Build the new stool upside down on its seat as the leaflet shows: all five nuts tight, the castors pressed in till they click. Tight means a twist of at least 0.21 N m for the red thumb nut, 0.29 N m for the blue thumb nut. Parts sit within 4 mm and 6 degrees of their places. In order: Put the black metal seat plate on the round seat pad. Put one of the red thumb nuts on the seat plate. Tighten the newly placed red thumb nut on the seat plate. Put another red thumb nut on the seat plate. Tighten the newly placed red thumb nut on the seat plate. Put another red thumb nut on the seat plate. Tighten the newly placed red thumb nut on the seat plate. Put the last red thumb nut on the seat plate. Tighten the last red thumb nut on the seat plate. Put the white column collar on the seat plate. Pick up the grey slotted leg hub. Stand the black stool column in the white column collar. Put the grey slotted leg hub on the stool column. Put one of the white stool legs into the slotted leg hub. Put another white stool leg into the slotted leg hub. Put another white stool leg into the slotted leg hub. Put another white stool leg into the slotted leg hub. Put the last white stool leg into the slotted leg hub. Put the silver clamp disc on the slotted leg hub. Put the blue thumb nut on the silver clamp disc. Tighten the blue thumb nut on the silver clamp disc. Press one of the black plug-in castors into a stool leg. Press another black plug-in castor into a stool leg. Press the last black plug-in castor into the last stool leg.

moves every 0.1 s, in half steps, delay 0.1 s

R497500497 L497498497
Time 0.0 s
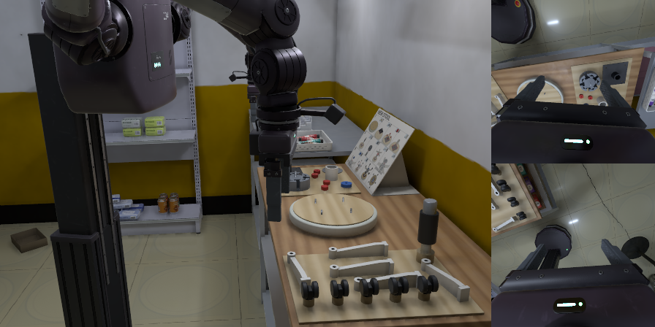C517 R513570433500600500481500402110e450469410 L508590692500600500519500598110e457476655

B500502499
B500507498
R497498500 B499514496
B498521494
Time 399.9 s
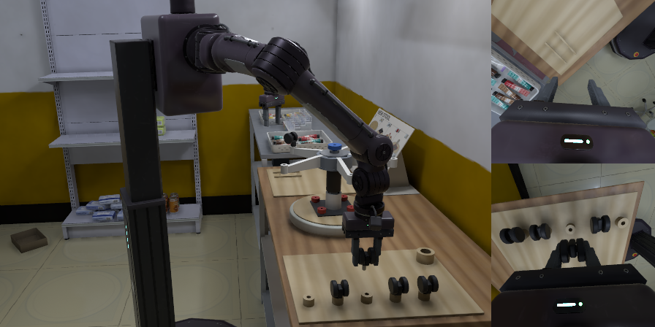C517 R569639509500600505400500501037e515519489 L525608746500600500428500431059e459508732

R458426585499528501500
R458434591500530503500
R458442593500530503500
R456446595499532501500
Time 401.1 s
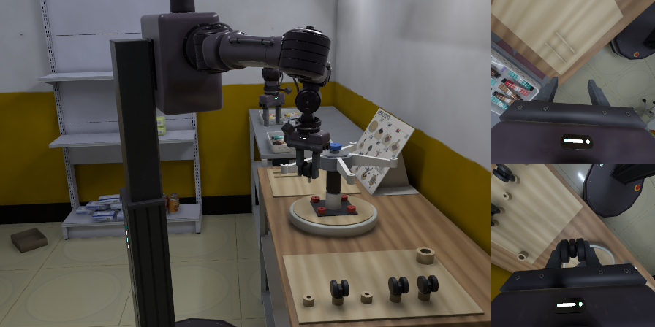C517 R540605572500600502425499566037e532515501 L525609747500600500428500431059e459507732

R449482605500536500500e582458633
R449488605500536500500e568464638
R452490599499534501500e549466641
R458494588500530500500e529476627
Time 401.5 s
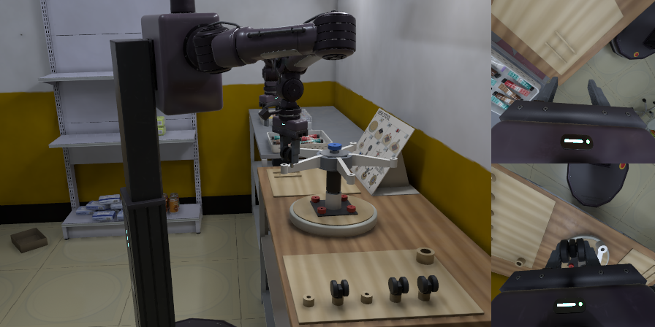C517 R530601595500600500446500584037e551507530 L525609747500600500428500431059e459507732

R468496567500522500500e516492589
R476496544501516501500
R487498518
hold
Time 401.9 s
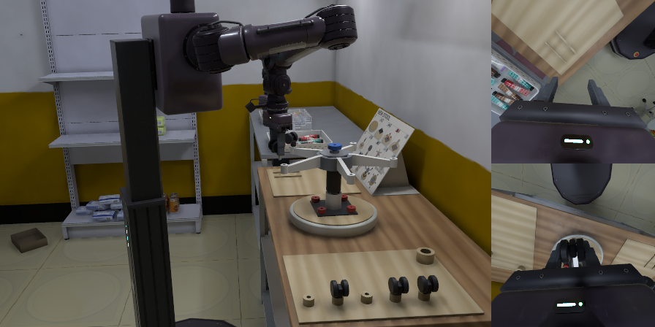C517 R522600611500600499461501592037e555504551 L525609747500600500428500431059e459507732

hold
hold
hold
hold
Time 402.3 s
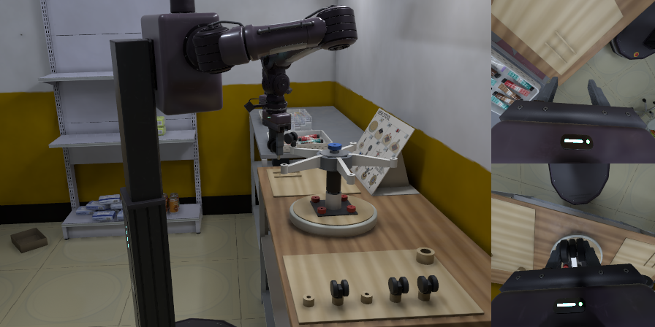C517 R522601612500600500462500593037e555505552 L525609747500600500428500431059e459507732

hold
R500500494
hold
hold
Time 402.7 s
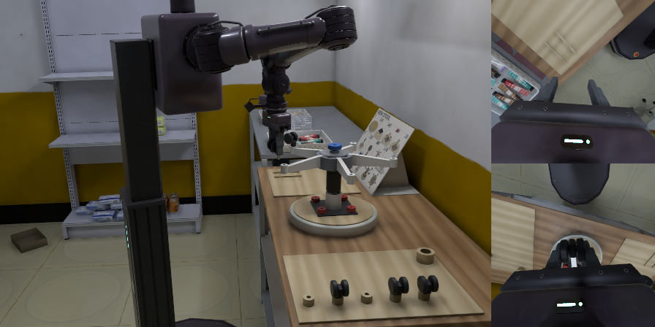C517 R522601612500600500462500593037e555505552 L525609747500600500428500431059e459507732

R499498499
hold
R506502500
R520508500
